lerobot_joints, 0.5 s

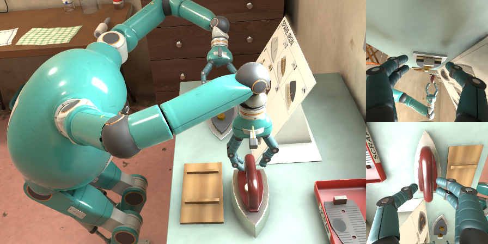R joints 144 84 -96 75 -71 103 21, 560 -390 132, 0 0 -100, -100 -1 0, 36, tips 0 -27 145, 12 26 147, -12 26 146. L joints 113 86 -77 110 -40 52 36, 488 104 44, -4 -77 -64, 100 0 -6, 76, tips 0 47 146, 12 -46 146, -12 -46 147. Torso joints 321. Base. Camera 495 -1163 830, -10 80 -59, 99 5 -9
{"right_j1.pos": 144.1, "right_j2.pos": 84.1, "right_j3.pos": -95.6, "right_j4.pos": 74.9, "right_j5.pos": -70.6, "right_j6.pos": 103.3, "right_j7.pos": 20.8, "right_grip.pos": 29, "right_thumb_x.pos": 0.0, "right_thumb_y.pos": -26.9, "right_thumb_z.pos": 145.2, "right_index_x.pos": 11.5, "right_index_y.pos": 26.5, "right_index_z.pos": 146.5, "right_middle_x.pos": -11.5, "right_middle_y.pos": 26.3, "right_middle_z.pos": 146.5, "left_j1.pos": 113.4, "left_j2.pos": 86.1, "left_j3.pos": -76.9, "left_j4.pos": 110.4, "left_j5.pos": -39.5, "left_j6.pos": 52.4, "left_j7.pos": 35.7, "left_grip.pos": 60, "left_thumb_x.pos": 0.0, "left_thumb_y.pos": 47.2, "left_thumb_z.pos": 145.8, "left_index_x.pos": 11.5, "left_index_y.pos": -45.7, "left_index_z.pos": 146.4, "left_middle_x.pos": -11.5, "left_middle_y.pos": -45.6, "left_middle_z.pos": 146.8, "t1.pos": 321.0, "forward.pos": 0.0, "left.pos": 0.0, "turn_left.pos": 0.0}

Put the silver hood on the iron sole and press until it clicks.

{"right_j1.pos": 141.3, "right_j2.pos": 85.4, "right_j3.pos": -95.7, "right_j4.pos": 78.1, "right_j5.pos": -70.9, "right_j6.pos": 99.9, "right_j7.pos": 21.9, "right_grip.pos": 30, "right_thumb_x.pos": 0.0, "right_thumb_y.pos": -27.7, "right_thumb_z.pos": 145.3, "right_index_x.pos": 11.5, "right_index_y.pos": 27.2, "right_index_z.pos": 146.7, "right_middle_x.pos": -11.5, "right_middle_y.pos": 26.8, "right_middle_z.pos": 146.6, "left_j1.pos": 113.4, "left_j2.pos": 86.1, "left_j3.pos": -76.9, "left_j4.pos": 110.4, "left_j5.pos": -39.5, "left_j6.pos": 52.4, "left_j7.pos": 35.7, "left_grip.pos": 60, "left_thumb_x.pos": 0.0, "left_thumb_y.pos": 47.2, "left_thumb_z.pos": 145.9, "left_index_x.pos": 11.5, "left_index_y.pos": -46.1, "left_index_z.pos": 146.4, "left_middle_x.pos": -11.5, "left_middle_y.pos": -45.7, "left_middle_z.pos": 146.8, "t1.pos": 321.0, "forward.pos": 0.0, "left.pos": 0.0, "turn_left.pos": 0.0}
